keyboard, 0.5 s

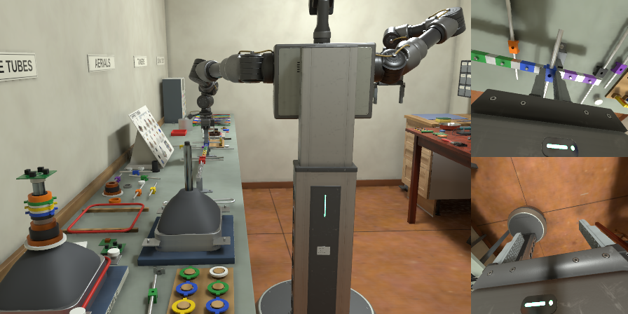R 701 203 1944, 0 100 0, 100 0 5, 110. L -161 424 2190, -1 100 0, -2 0 100, 17. Base. Camera 516, 0 23 97, 100 2 0

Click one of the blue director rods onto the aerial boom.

L> f1 x17
